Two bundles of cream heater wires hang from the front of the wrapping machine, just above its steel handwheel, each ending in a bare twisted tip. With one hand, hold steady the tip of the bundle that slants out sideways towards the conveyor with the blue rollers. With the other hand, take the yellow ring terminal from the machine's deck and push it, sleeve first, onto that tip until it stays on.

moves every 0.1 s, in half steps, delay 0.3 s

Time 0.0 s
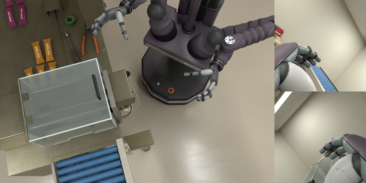C572 R462754395493509401404474504114t515476637i521609641m504609641r487610636l472611618e524770534 L553788349407504463466527590114t515524637i521391641m504391641r487390636l472389618e675793434

hold
Lm500502500
Li498500500m500520499r500512501l500503502
Li496500500m500553482r501549491l498528508
Li495500500m502565459r502571464l501567494
Li496500500m503549444r504560438l505576460
Lr503529451l507546439
Lr501506472l504513453
Lm500501494r500500490l502498483
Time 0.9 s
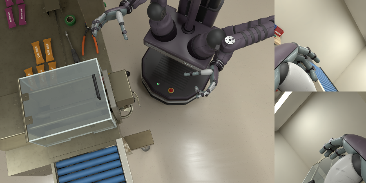C572 R462754395493509401404474505114t515476637i521609641m504609641r487610636l472611618e524770534 L553788349407504463466527590085t515525637i516391641m506459601r490462600l473457611e675793434

Ll501499495
Rm500498500
Ri498500500m500476498r500488501l500497502 Ll500499497
Ri496500500m501443479r501451491l498472508
Ri495500500m502433452r502429464l501433494
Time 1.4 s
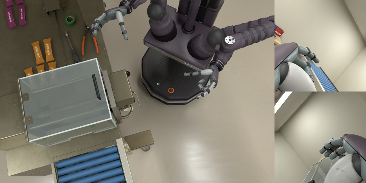C572 R462754395493509401404474505114t515476637i521609641m504609641r487610636l472611618e524770534 L553788349407504463466527590082t515525637i515391641m507465580r491468570l478469564e675793434

Ri496500500m502455446r504440438l505424460
Rm502482463r503471451l507454439
Rl504487453
Rm500499495r500499492l502502483
Rt500501500i500499500r500501493l501501494 Lt500499500i500501500
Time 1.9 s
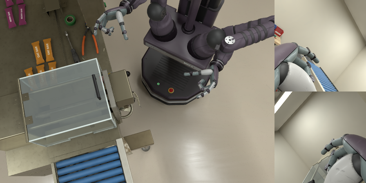C572 R462754395493509401404474505082t515475637i515609641m506536585r491532580l476529584e524770534 L553788349407504463466527590082t515525637i515391641m507465580r491468570l478468563e675793434

R500496498498498496500t500511502i500488500 L494500502t500489502i500512500
R502488498492498492500t500513502i500488500l500501497 L488504505502498498500t500487502i500512500
R506478494485494483500t500515502i500488500 L475508512506496496500t500485502i500512500
R508470492476492475500i500488500 L461514520512494491500i500512500
R509464489472490470500i500488500 L446518527513492489500i500512499
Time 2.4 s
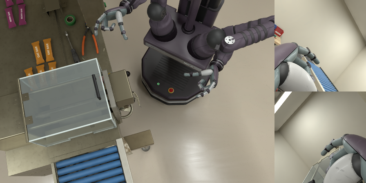C572 R462754395493509401403475504073t515480638i515602641m506535580r492532570l478531563e524770534 L552788350407504463466527590074t515520638i515398641m507465580r491468570l478468563e675793434

R509462489472490468500i500488500 L436524532515490487500i500512494
R511462489472490468500t500504498i500488500 L432526532517490485500t500496498i500512487
R511464489472492466500t500509499i500488500 L430526534517488485500t500492496i500512484e432436474
R512466491472492466500t500511500i500488500 L430526534517490485500t500489491i500511489
R512466491474492465500t500511500i500488500 L430526534517490487500t500489486i500511495
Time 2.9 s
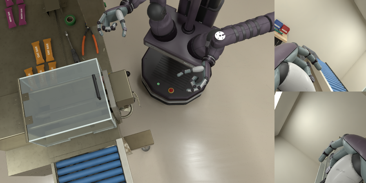C572 R465745393500490400400496500050t515494640i515582641m506535580r492532570l478532562e518770534 L542793355410515458462521590049t515506640i515420634m507465580r491468570l478468563e664781432

R512468491474492463500t500510500i500488500 L430526532515490487500t499490486i500510499
R512468491474492463500t500508500i500495500 L432526532515490489500t500488490i501512499
R514472491474492463500t500507500i500495500 L432526532513492489500t500490495i501505500
R512472491476492463500t500507500i500497500 L432526532513492489500t501488498i501505500
R512474491476494463500t500508500 L430526534511494489500t501490500i500502500
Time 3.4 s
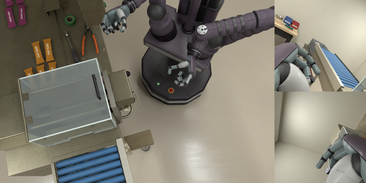C572 R467738391501472404402519494025t515509640i515564641m506535580r492532570l478532562e515769533 L529799361416528454457515589025t515490624i515436623m507465580r491468570l478468563e652771427

R512474491476494463500t500505500 L432526532512494491500t501494500i500501500
R514476493476494463500t500508498i501489496m500500498r500500499l500500499 L432526532510494491500t500500499i501507497m500500499r500500498l500500499
R514476493478494463500t500505500i500499500m501500500r499500500l500500501 L432528532510494491500t500499500i500501500m500500501r501500500l499500500
R514478495478496461500t500509498i500492497m500500499r500500499l500500499 L432528534510494491500t500498500m500500501l500500501
R512480493478496461500t501516497i501487495m500500496r500500496l500501497 L432528532510494493500t500495499i500503499m500500499r500500499l500500499
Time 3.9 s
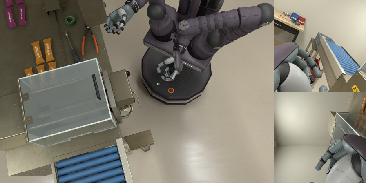C572 R469731389495454411413545482012t515520640i516559640m506535580r492532570l478532562e512768530 L513806368421539453452510587007t516476621i516442622m507465579r491468570l478468563e629761423

R512482495478496461500t499499500i499504501m500500501r500500501l500500501 L432526530510494493500t500499500i500499500m499500500r499500500l501500500
R512482495478496463500t499494502i499509503m500500502l500500501 L432526530510494493500m500500501
R512482497478498461500m500500503 L430524530510494491500m500500501r500500501l500500501
R512482495478498461500 L430522528510496493500
R512484495480498461500 L427520526510496493500
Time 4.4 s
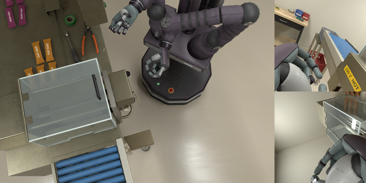C572 R471727389484444419427562471000t515530638i516553638m507535578r491532568l478532562e510767528 L500812374426546452449507586003t516473621i517444622m506465579r491468569l478468562e613757421

R512486497480498461500 L427520524508496494500
R512488497480498461500 L427518522508496494500e414508509
R512490497478500461500 L425516520508496494500
R512488499478500461500 L425512516508496496500
R512490499480500461500 L425510516506496496500
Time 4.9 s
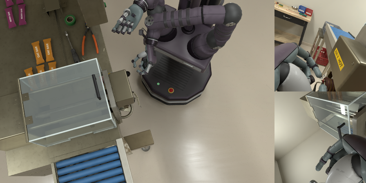C572 R472723388466438429450576458009t514523640i515560640m507535580r491532570l478532562e507765525 L483817381431554453446504584005t516474621i517442622m507465580r491468570l478468563e590757421

R510492499480500461500 L425510514506496496500
R510494499480502461500 L423508513506496496500
R510494501480502461500 L422508511506496496500
R510494501480502461500 L422508511506498496500
R510494503480502459500 L426506510506498496500
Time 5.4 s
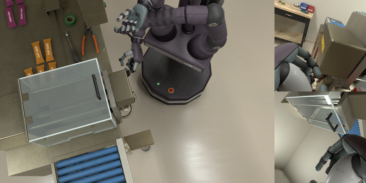C572 R473721389448440439473579446009t514523640i515560640m507535580r491532570l478532562e505764522 L467820384435560453443502582005t516474621i517442622m507465580r491468570l478468563e572761423

R508496502480502459500 L430504510506498498500
R508498502482502463500 L444504507504498498500
R506500502484504471500 L458504506
R506500502489502481500 L476502503502500500500
hold
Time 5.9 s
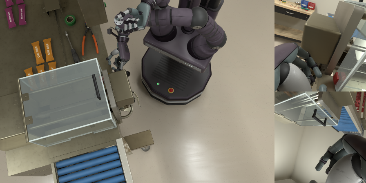C572 R473721389432449447493576435009t515523640i515560640m507535580r491532570l478532562e504763519 L452822386438564454441500581005t516474621i517442622m507465580r491468570l478468563e559767424

R504498502
hold
hold
hold
hold
L504496502
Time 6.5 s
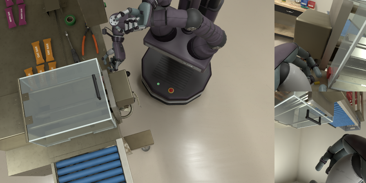C572 R473721390426453451500572431009t515523640i515560640m507535580r491532570l478532562e503762517 L447823387438564455441500581005t516474621i517442622m507465580r491468570l478468563e554770424

R506496502 L506496502
hold
hold
R506498500
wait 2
L504508496
L507520490500502500500
L509540481500504500500
L511554477500506500500
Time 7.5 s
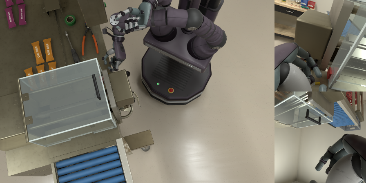C572 R474721390426453451500572431009t514523640i515560640m507535580r491532570l478532562e503762517 L448822387438564455441500581005t516474621i517442622m507465580r491468570l478468563e554770424

L511554475
L507544480
L505528484
L503516490
L504508494
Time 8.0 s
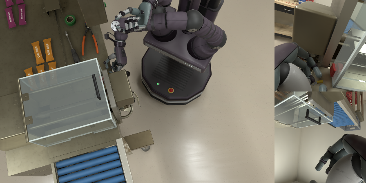C572 R474721390426453451500572431009t514523640i515560640m507535580r491532570l478532562e503762517 L449832383437564456443500582005t516474621i517442622m507465580r491468570l478468563e554771421

hold
hold
Li499499501
hold
Lt500495500i500503501
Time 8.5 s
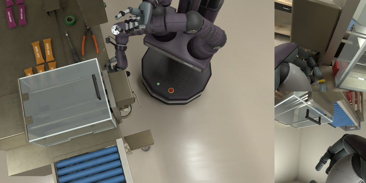C572 R474721390426453451500572431009t514523640i515560640m507535580r491532570l478532562e503762517 L449834381437564457443500582004t517474621i517443622m507465580r491468570l478468563e554771420

Li500504501
hold
Lt500498500i500504501
Li500504501
Lt500499500i500504501
Lt500498500i500504500
Lt500497500i500505500
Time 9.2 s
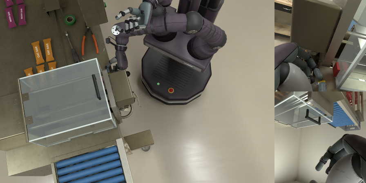C572 R474721390426453451500572431009t514523640i515560640m507535580r491532570l478532562e503762517 L450834380437564456443500582000t517469621i517448622m507465579r491468570l478468563e554771420

Lt500501500i500500501
Lt500499499i501502499m500499499r500500499l500500499
L498504502500502500500t500497498i501503498m500500496r500500496l500500497
L498498502
L500492502i500504498m500500496r500500496l500500497
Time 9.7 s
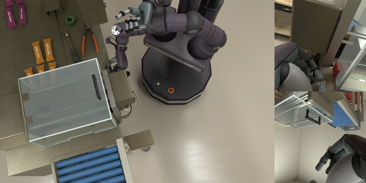C572 R474721390426453451500572431009t514523640i515560640m507535580r491532570l478532562e503762517 L450834380437564456443500582000t517468622i517451623m507465579r491468570l478468563e554771420

L502482502m500500496r500499496l500499497
L504472504t500497499m500500496l500499497
L515464515t500498499i500502499m500500497r500499497l500499497
L526462529m500499498r500499499l500499498
L532468534m500499500
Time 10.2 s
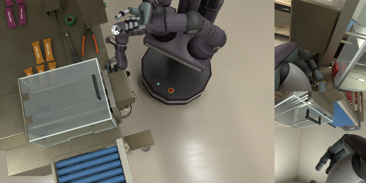C572 R473721390426453451500572431009t514523640i515560640m507535580r491532570l478532562e503762517 L449833381437564457444500583000t517468621i517451623m507465573r491467564l478468558e554771420

L530474530
L521486517
hold
hold
hold
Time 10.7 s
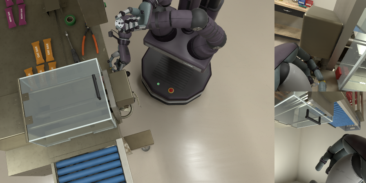C572 R474721390426453451500572431009t514523640i515560640m507535580r491532570l478532562e503762517 L454827386437564457444500583000t517468621i517451623m507464571r491466562l478466556e559767422

L502498502
hold
hold
L502498502
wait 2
R506500500498502494500 L520500499500502502500
R508502498493502488500 L542502496500506506500
R514508493489502479500 L572504492501512510500
R517516491484504471500 L593504488499516514500
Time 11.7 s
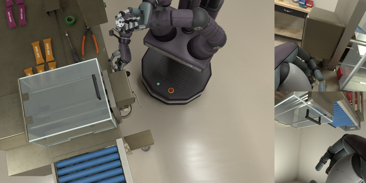C572 R474721390426453451500572431009t514523640i515560640m507535580r491532570l478532562e503762517 L455826387437564457444500583000t517468621i517451623m507464571r491466562l478466556e561767422

R523524487482504465500 L607506488499520516500
R525530484482506463500 L613508485501524518500i501503499r500500501l500500501
R525534482482506463500 L613512481501528518500t500497499
R527538480482506465500 L609514474503530518500i501504498m500500499r500500499l500500499
R527544478480506465500 L598520464503530518500t500496499m500499498r500499498
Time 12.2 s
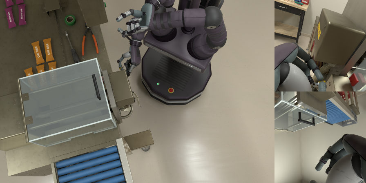C572 R475724389419462456510565425009t514523640i515560640m507535580r491532570l478532562e502761514 L468827385429559462451497587000t517468621i517451623m507464571r491466562l478466556e577761420

R527548476480506463500 L585526455505532518500r500499497l499499498
R527554476480508463500 L569534442505532518500m500499498
R527556474482508463500 L556538435505534518500l500499499
R527558474482508467500 L546538433505532516500
R525554476482506469500 L540538437507530514500
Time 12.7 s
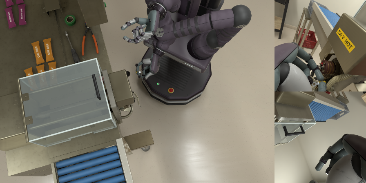C572 R480735384408482465523548415009t515523640i515560640m507535580r491532570l478532562e500760508 L490831379414547483475489596000t517468622i518451623m507463569r491465560l477466555e610758418

R523554479484506471500 L535534444507526512500
R521550481486506473500 L531530448507524510500
R519548481487506477500 L527526454504522508500
R517548481487506477500 L525524454504522508500
R517550481487506477500 L523524457506522508500
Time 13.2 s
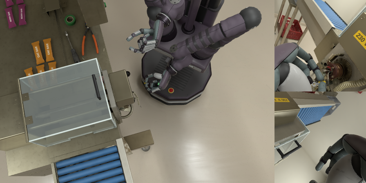C572 R485747380404499471527531409009t515523640i515560640m507535580r491532570l478532562e498759503 L498838367408538503496483599000t517468622i518451623m507463568r491465560l478465554e615759417

R519552481487506477500 L523524457507524510500
R519556479486508475500 L523524457509524510500
R521564477484508473500 L523526455509526510500
R521570475482508471500 L525528452510528507500
R522580473480510469500 L525532448510532507500
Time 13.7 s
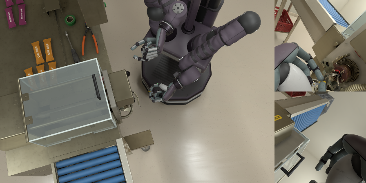C572 R489758375404513475527517405009t515523640i515560640m507535580r491532570l478532562e496758497 L504843358408533520514479597000t517468622i518451623m507463568r491465560l478465554e614760411

R522588471480512467500 L525534446512534507500
R522596469478512465500 L519540451512536507500
R520600467478512465500 L511544455514536507500
R520602467476512465500 L500548466514538505500
R518604469476514465500 L488552475516538503500
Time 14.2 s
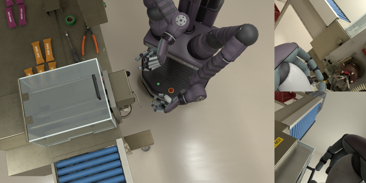C572 R494777369408532479521497402009t515523640i515560640m507535580r491532570l478532562e492758486 L509850347414524544537473589000t517468622i518451623m507463568r491465560l478465554e610767394

R516606469476514465500 L481554481516536501500e449568417
R514608469476514465500 L473556488516536501500t501497499
R512610471476514465500 L467556490516534499500i500503499m500501502r500500501l500501501
R510612471474516465500 L464558494518534499500t501498499m500501503r500501502l500501502
R508612473474516467500 L464558494518534497500r500501503
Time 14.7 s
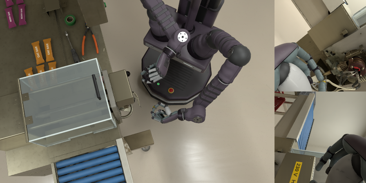C572 R498798362415550480510478403009t514523640i515560640m507535580r491532570l478532562e489760476 L509859341427516566558465573000t517468622i518451623m507463568r491465560l478465554e604778378

R506612474474516467500 L462558498518534497500
R505612476474516469500 L462556498518532497500
R503610478474514471500e475542419 L462554502516530495500
R501610480481510479500 L468546500514526495500
R499608482 L474536502512520495500
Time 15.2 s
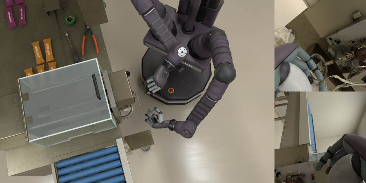C572 R501825355429566478490459410009t515523640i515560640m507535580r491532570l478532562e484766458 L502872340448506585575455549000t518468622i517451623m507464571r491466563l478466556e589799362

R497608484 L484522501508512498500
R497604486
R493598490
R492592492
R488576497
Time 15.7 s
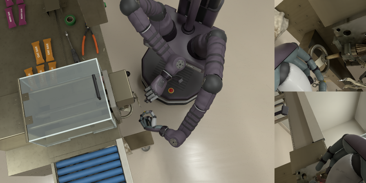C572 R501847350435572475479451415009t515523640i515560640m507535580r491532570l478532562e481774444 L498880341462499593580449532000t518468622i517451623m507464571r491466563l478466556e581811358

R490558499
R492534502
hold
hold
hold
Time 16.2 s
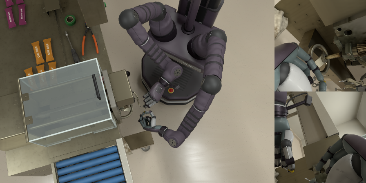C572 R499866348435572475479451415009t515523640i515560640m507535580r491532570l478532562e479783433 L497881341463499593580449531000t518468622i517451623m507464571r491466563l478466556e580812358

hold
hold
R498498502 L498498502
R496498502
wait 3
R494498502 L498496506500500502500
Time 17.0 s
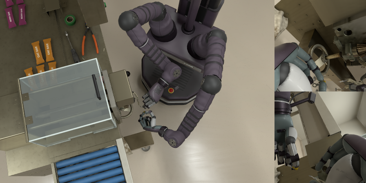C572 R498868348435572474480451415009t515523640i515560640m507535580r491532570l478532562e479784432 L497881341463499593580449531000t518468622i517451623m507464571r491466563l478466556e580812358

R486500501 L496492508
R474502500 L493488512498500504500
R468504498 L493484512498500506500
R470504498 L493486512498500506500
R476502499 L495488510
R484500501 L496492508498500502500
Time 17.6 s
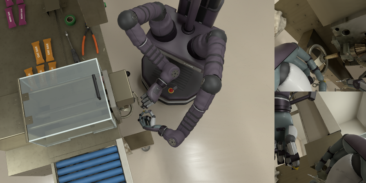C572 R495868348435572475479451415009t515523640i515560640m507535580r491532570l478532562e477784433 L496879342463498593581451532000t518468622i517451623m507464571r491466563l478466556e581811358

hold
hold
Lt499498500i501503498m500500501l500501501
hold
Rt500507500i500496500
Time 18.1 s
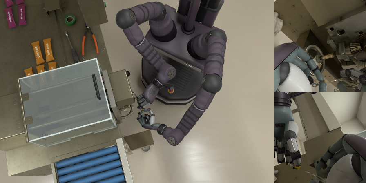C572 R491869348435572475479451415009t515523640i515560640m507535580r491532570l478532562e476784435 L495878343463498593582453532000t518468622i517451623m507464571r491466563l478466556e581810359

hold
Rt500506500i500495500
Rt500505500i500495500
Rt500505500i500495500
Rt500505500i500495500
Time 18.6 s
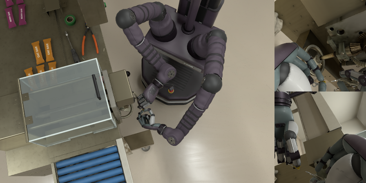C572 R491869348435572474479451415001t515530640i515557640m507535579r491532570l478532562e476784435 L495878343463498593582453532000t516468622i518451623m507464572r491466563l478467557e581810359

Rt500505500i500495500
Rt500506500i500494500
Rt501507499i500499499
Rt501506498i501494498r500500499
Rt501510497i501489496m500500497r500500496l500500497
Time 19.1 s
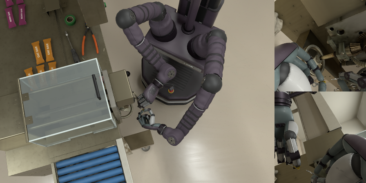C572 R491869348435572474479451415000t514534640i515552642m507535579r491532570l478532562e476784435 L495878343463498593582453532000t516468622i518451623m507464572r491466563l478467557e581810359

Rm500500496
Rt501510497m500500496r500500496l500500497
Ri502490496m500500496r500501496l500501497
Rm500500496l500501497
Rm500500496r500501497l500501497
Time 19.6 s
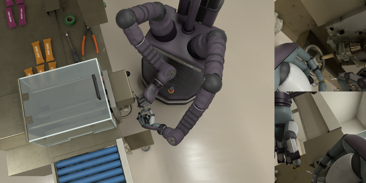C572 R491869348435572474480451415000t514535641i514551642m507535576r491533567l478532560e476784435 L495878343463498593582453532000t516468622i518451623m507464572r491466563l478467557e581810359

Rm500500496r500501497l500501497
hold
Rm500501497r500501498l499501498
Lt501497499
L496496502502498498500
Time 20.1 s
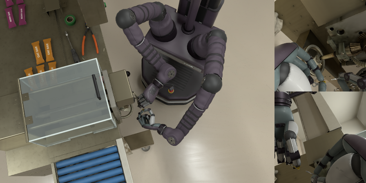C572 R491869348435572474480451415000t514535641i515550642m507535570r491534561l478534554e476784435 L495878343463498593582453532000t516468622i518451623m507464572r491466563l478467557e581810359

L492492504502494494500
L490490507502494494500
L492490506
L496494504500498498500
L498496502
hold
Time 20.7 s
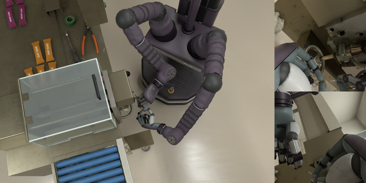C572 R491869348435572474479451415000t514535641i515550642m507536568r491535560l477534554e476784435 L494877344461499592580451534000t517468622i518451623m507464572r491466563l478467557e581807360

hold
hold
hold
L500498504
L498496506
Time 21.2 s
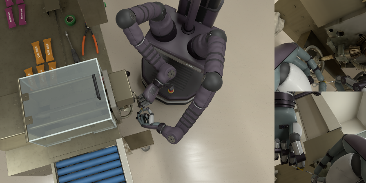C572 R491869348435572474479451415000t514535641i515550642m507536568r491535560l477534554e476784435 L494877344460499592580450534000t517468622i518451623m507464572r491466563l478467557e581807360

L496494506
L494492508
L494490508
L493488510
L491486511
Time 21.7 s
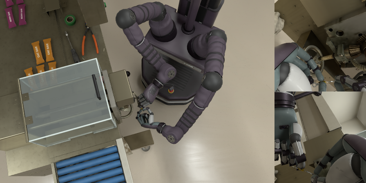C572 R491869348435572474480451415000t514535641i515550642m507536568r491535560l477534554e476784435 L493876344460499592580450534000t517468622i518451623m507464572r491466563l478467557e581806360

L491486511
L493488510
L494492508
L496494506
hold
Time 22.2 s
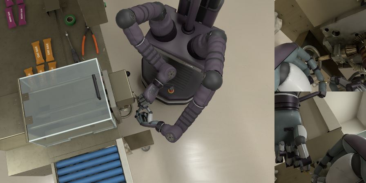C572 R491869348435572474480451415000t514535641i515550642m507536568r491535560l477534554e476784435 L492874346460499592580450534000t517468622i518451623m507464572r491466563l478467557e580805361

hold
hold
Lt502497499l500499499
Lt502496498m500500499r500500499
Lm500500498
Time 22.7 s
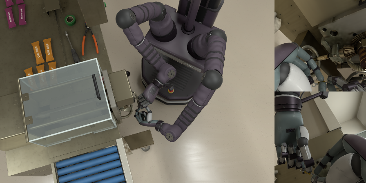C572 R491869348435572474479451415000t514535641i515550642m507536568r491535560l477534554e476784435 L491873346460499592580450534000t517468622i518451623m507464572r491466563l478467557e580804362

Rt502509497i501492496 Lt501497499l500500499
Rt502510497i501491496 Lt501497499r500499499
Lt501496499
Rt502509497l500500501 Lt501498499i500502499
Rt502502499i501497498m500500503r500499503l501499503 Lt500499500i500501500r500501500
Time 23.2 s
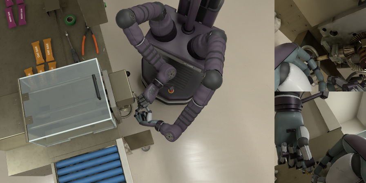C572 R491869348435572474480451415000t514535640i514551641m507536568r491535560l477534554e476784435 L491873346460499592580450534000t517468622i518451623m507464570r491466562l478466555e580804362

Rt502493499i501505499m500497506r500499507l501499506 Lt500502500i500498500r500501501
Rt501489499i500509499m499499509r500499507l500499506 Lt500504500i500496500
Rt501489500i500510500m499500506r500499507l500499506 Lt499508500i499490500m500500502r500501502l500500502
Rt500494500i500506500m499501504r500498504l500499504 Lt499505500i499492500m500501505r500501504l500501504
Rm500500503 Li499495500m500501507r500501506l500502505
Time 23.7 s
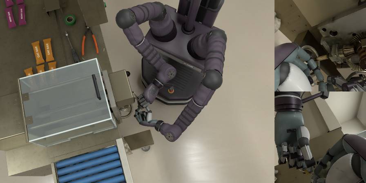C572 R491869348435572474480451415000t515529639i515555640m507534574r491534566l478533559e476784435 L491873347460499592580450534000t517470622i518449623m507464570r491466562l478466555e580804362

Ri500499500 Lm499500507r500501505l500501505
R504498502 L502498500r500501504l500501503
R510496503 L504498494m500500503l500500502
R520494507 L509498485r500500501
R533488510e509502489 L514500473m500500501
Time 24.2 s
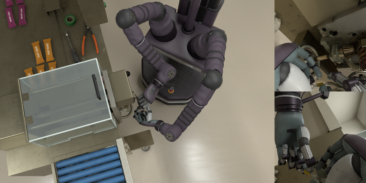C572 R491869348435572474480451415009t515524639i515561640m507535579r491532570l478532563e476784435 L491873347460499592580450534006t516475622i516441623m507465578r491468568l478468561e580804362

R541478512 L526500464
R547458511 L539500456
R545440513 L555500453
R545422513 L569498452
R537420512 L570498456e533520484
